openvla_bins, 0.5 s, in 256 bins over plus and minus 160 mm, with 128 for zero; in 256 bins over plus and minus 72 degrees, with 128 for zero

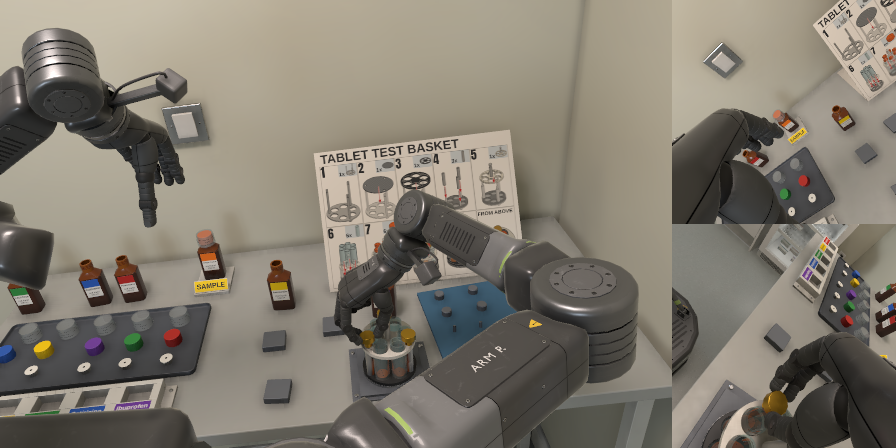R 51 178 877, 11 85 51, -99 14 -1, 17, tips 15 30 124, 24 63 125, 6 62 125, -10 43 56, -22 42 51. L -235 -38 727, 12 85 51, -2 52 -85, 96, tips 15 12 123, 21 -106 124, 4 -106 125, -13 -107 122, -28 -104 102. Base. Camera 721, -11 -85 -51

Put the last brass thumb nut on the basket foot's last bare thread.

129 129 129 132 157 146 6 128 128 128 128 128 128 128 128 128 128 128 128 128 128 128 128 128 128 128 128 128 255 128 128 128 128 128 128 128 128 128 128 128 128 128 128 128 128 128 128
